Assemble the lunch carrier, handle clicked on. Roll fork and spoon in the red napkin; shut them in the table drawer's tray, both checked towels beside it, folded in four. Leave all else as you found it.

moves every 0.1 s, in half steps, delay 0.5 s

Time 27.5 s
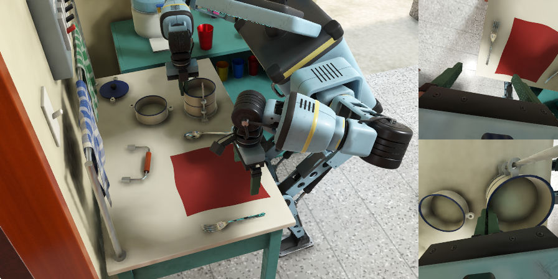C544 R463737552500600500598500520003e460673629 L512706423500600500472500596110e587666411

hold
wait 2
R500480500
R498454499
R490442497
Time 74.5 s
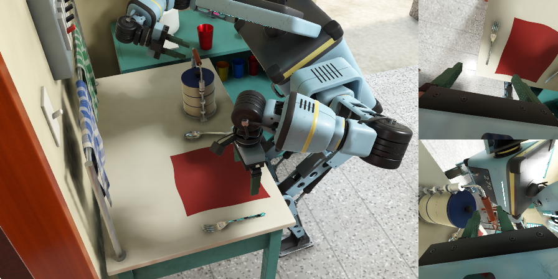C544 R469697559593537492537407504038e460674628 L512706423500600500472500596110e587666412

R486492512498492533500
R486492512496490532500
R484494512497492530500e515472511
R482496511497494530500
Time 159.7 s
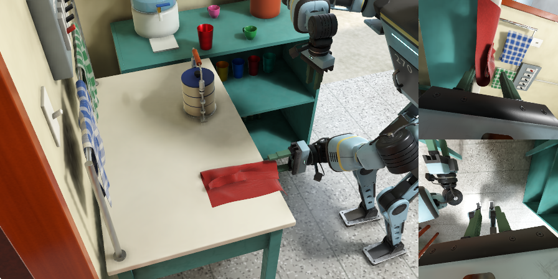C544 R575714531501600500454500589031e567666607 L536756479404500474500400500053e616705442

L500500500500500500495
hold
L500500500500500500495
hold
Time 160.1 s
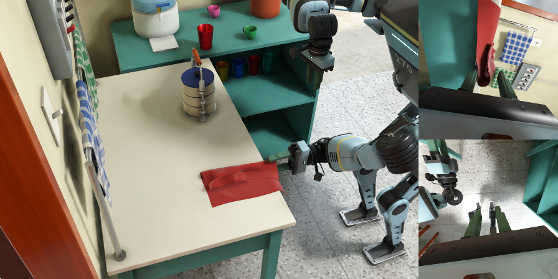C544 R575714531501600500454500589031e567666607 L536756479404500474500400500038e616705442

L500500500500500500495
hold
L500500500500500500495
hold
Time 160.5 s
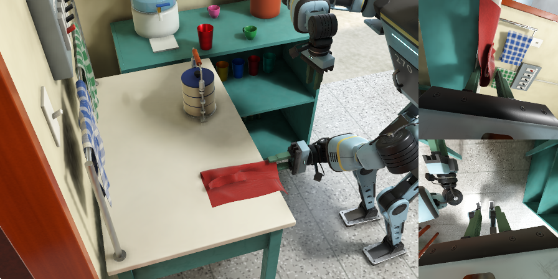C544 R575714531501600500454500589031e567666607 L536756479404500474500400500028e616705442

L500500500500500500495
hold
L500500500500500500496
hold
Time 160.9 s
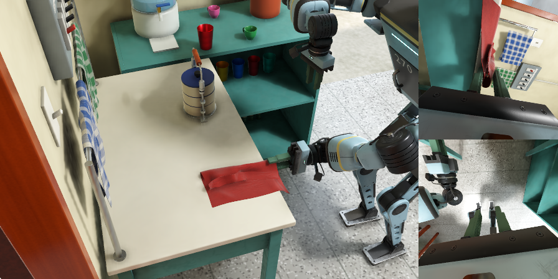C544 R575714531501600500454500589031e567666607 L536756479404500474500400500018e616705442

L500500500500500500497
hold
L500500500500500500497
hold
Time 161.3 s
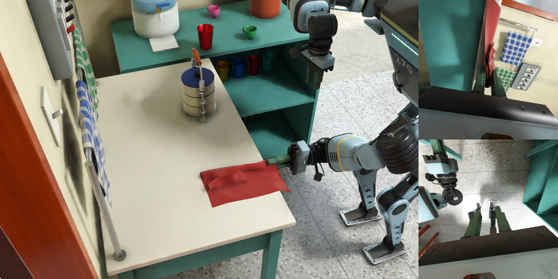C544 R575714531501600500454500589031e567666607 L536756479404500474500400500013e616705442

hold
hold
hold
L500498500500500500505
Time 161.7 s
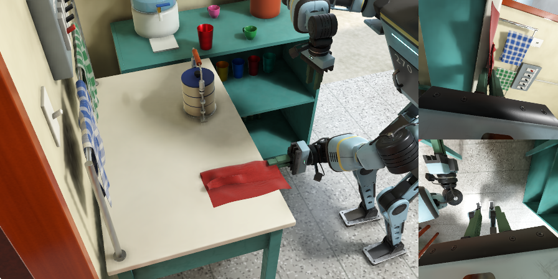C544 R575714531501600500454500589031e567666607 L536756479404501474499400500006e616705442

hold
hold
L500500500499500502500
hold
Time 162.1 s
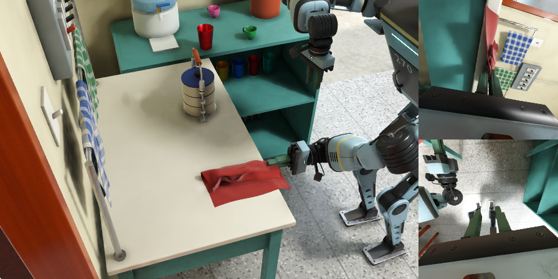C544 R575714531501600500454500589031e567666607 L536756479404501474499400500004e616705442

hold
hold
hold
hold
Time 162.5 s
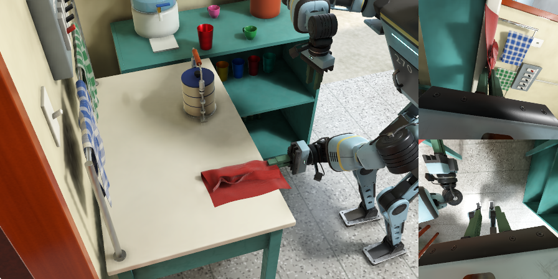C544 R575714531501600500454500589031e567666607 L536756479404501474499400500005e616704442

hold
hold
L501498498507500504500
L502498499515500507500
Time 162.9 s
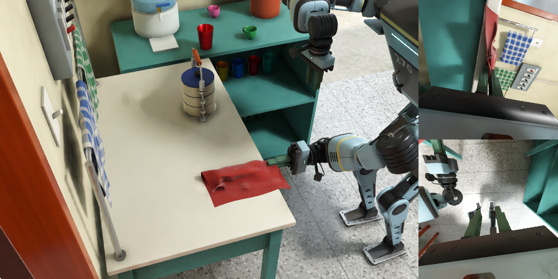C544 R575714531501600500454500589031e567666607 L536756479404501474500400500005e616705442

L502498499523500507500
L501496498531500509500
L501496496534502511500
L501496496536502513500
L501498496536500513500
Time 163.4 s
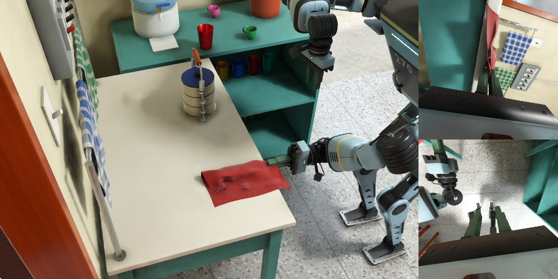C544 R575714531501600500454500589031e567666607 L536756479404500474500400497005e617705442

L501498498534500511500
L501498498534500511500
L501498496534500511500e508508494
L501498496534500511500
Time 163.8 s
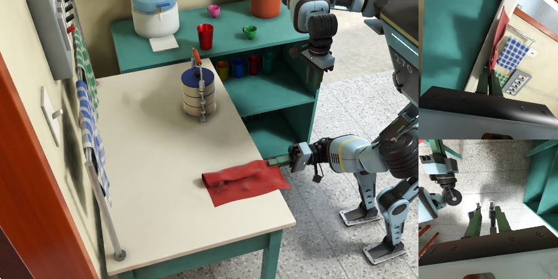C544 R575714531501600500454500589031e567666607 L536755479403500474506403476004e619707440

L501496498534500511500
L502498499534500511500
L501498496534500511500
L501500496534502511500
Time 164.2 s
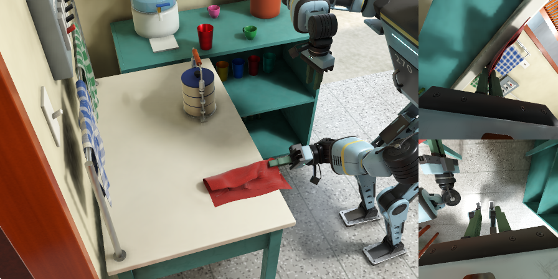C544 R575714531501600500454500589031e567666607 L536755478404500474512412454004e621710438

L501500498534502511500
L501500498534500511500
L501498496536500511500e507508496
L501496496536500511500
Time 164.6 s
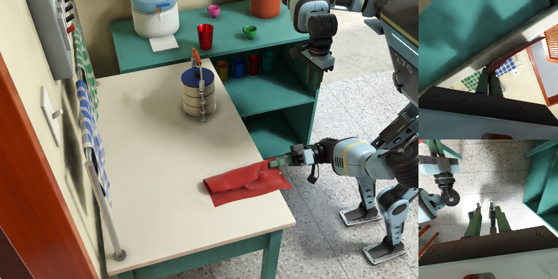C544 R575714531501600500454500589031e567666607 L536754478404500473519431430004e623712436

L501496496535500509500
L503496497535500509500
L502492494534500511500
L502492494534500511500
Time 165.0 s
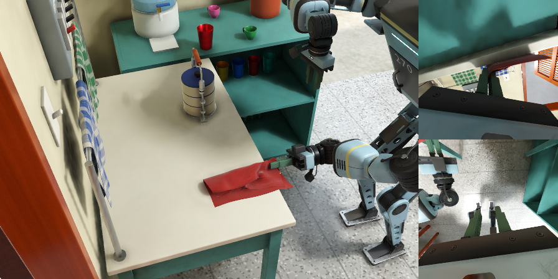C544 R575714531501600500454500589031e567666607 L536754477404500474524454415004e626716435

L502494494534500511500
L502494494534500511500
L502494492534500511500e511504493
L502494492534502511500e511502491
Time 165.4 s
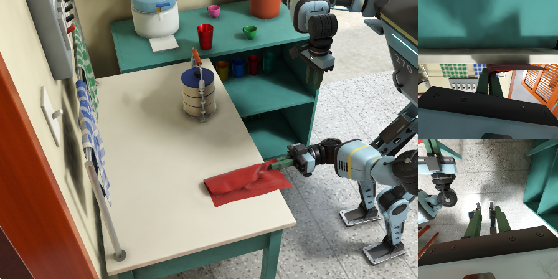C544 R575714531501600500454500589031e567666607 L537753476404500473526480405004e628717434

L502494492534502511500e513506491
L504496493534500511500e512510493
L504496493534500511500e512510493
L502498492535500509500e514508494
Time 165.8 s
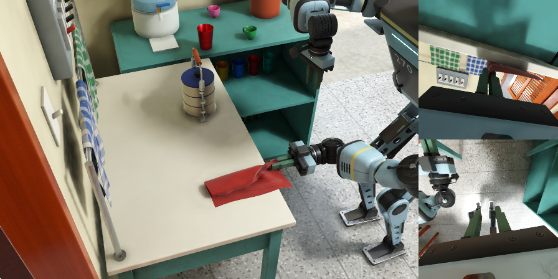C544 R575714531501600500454500589031e567666607 L537751475404500473527505404004e631720432

L501498490537500509500e514508494
L503498490536500511500e514510496
L503500490534500511500e514510496
L502500492534500511500
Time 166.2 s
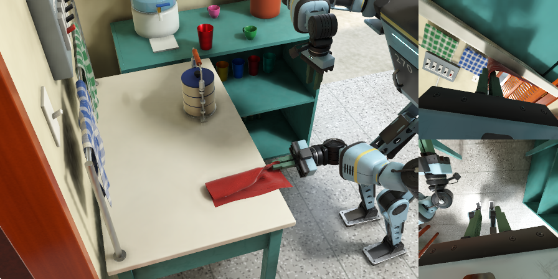C544 R575714531501600500454500589031e567666607 L538750473403500474525532408004e634721430

L504500493535500509500
L503500490535500509500
L503502490534502511500
L502502492534502511500
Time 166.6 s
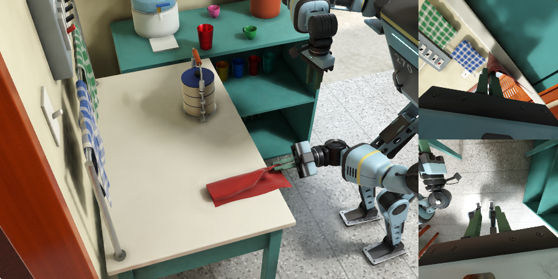C544 R575714531501600500454500589031e567666607 L538749471404500474522557421004e637723429

L502502492535500509500
L503500490535500509500e509504497
L503500490534500511500e510504495
L503502490534500511500e511508497
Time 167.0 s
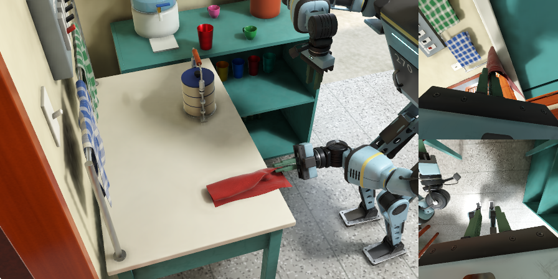C544 R575714531501600500454500589031e567666607 L539749469404500473517577439004e640725428

L502502492536500511500e513510498
L502502492536500511500
L504502493533500508500
L502500494519500506500
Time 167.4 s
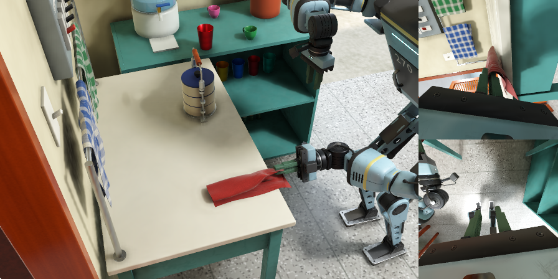C544 R575714531501600500454500589031e567666607 L539749467404500474510593465004e643727428

L501500498
hold
hold
hold
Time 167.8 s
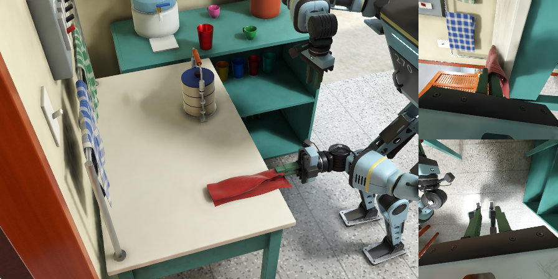C544 R575714531501600500454500589031e567666607 L540750466403500474503599488004e646729427

hold
hold
hold
hold
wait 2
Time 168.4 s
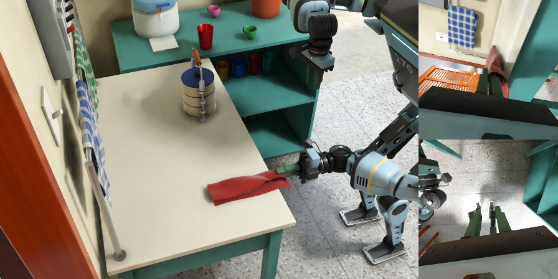C544 R575714531501600500454500589031e567666607 L540750465404500474500600500004e647730427

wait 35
L500500500504500501500
L501500498510500503500
L501500498519500506500
L502498494529500509500
L504498493534500511500
L504498493534502511500
L502498492534500511500e509502497
L503500490534500511500
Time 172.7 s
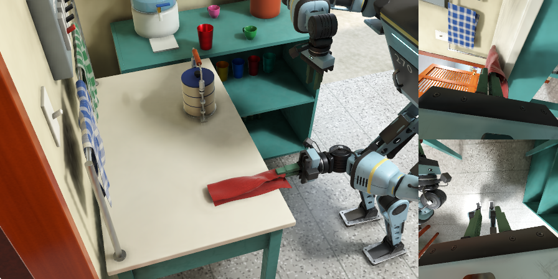C544 R575714531501600500454500589031e567666607 L540750465404500474499600503004e647730427

L503500490534500511500
L502500492534500511500
L502498492534500511500
L502498492534500511500
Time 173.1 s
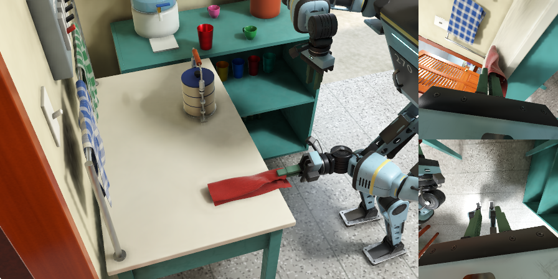C544 R575714531501600500454500589031e567666607 L541749463403500474493596527004e650732428

L503500490534500511500
L502500492536500511500e511506499
L504500493536500511500e511504499
L502500492534500512500
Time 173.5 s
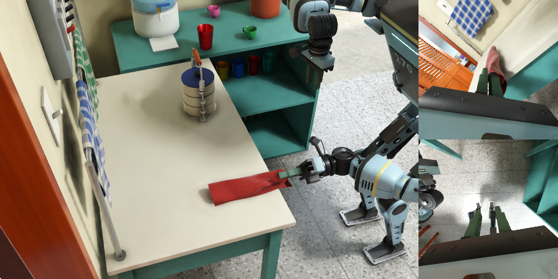C544 R575714531501600500454500589031e567666607 L541749461403501474487587548004e653734427

L502502492534500512500
L502504492534500511500
L502502492534500511500
L502502492534502511500
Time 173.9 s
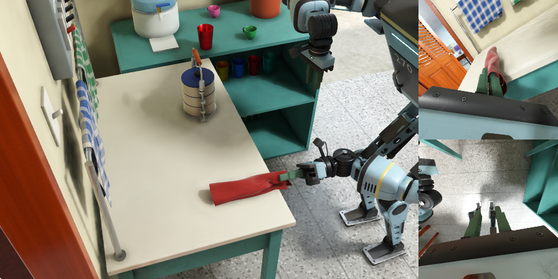C544 R575714531501600500454500589031e567666607 L542749460403501474481567572004e655736428

L504504493534500511500e510506501
L504506493534500511500
L502506492534500511500
L502506494534500511500
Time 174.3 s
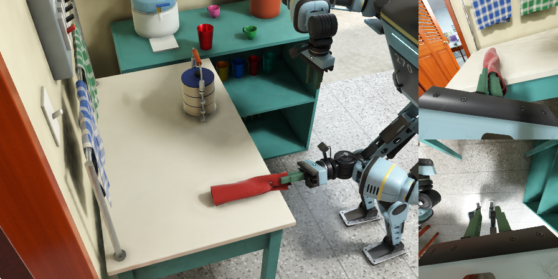C544 R575714531501600500454500589031e567666607 L542750458404500474476544587004e658738429

L502506494534500511500
L502508494534500511500
L501506496536500511500
L501506496536500511500e508508507
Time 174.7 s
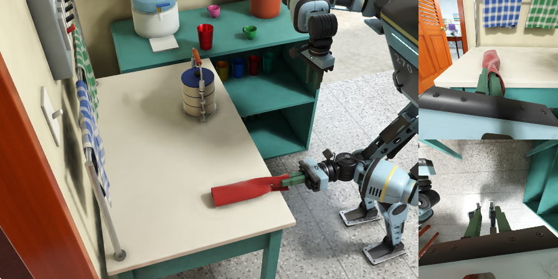C544 R575714531501600500454500589031e567666607 L543751456403500474474517595004e660739430

L501506496534500511500
L501506496534500511500
L502504499534502511500
L501502498534502511500
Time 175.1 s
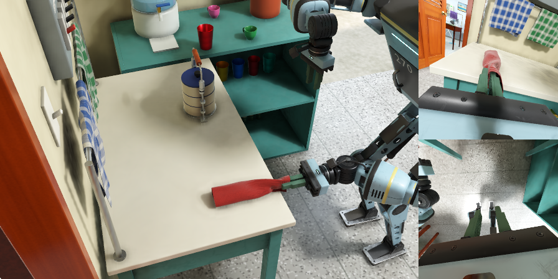C544 R575714531501600500454500589031e567666607 L543752455403500474474490596004e663742432

L501502498534500511500e506506508
L501502498534500511500
L501502498534500511500
L501502498536500511500
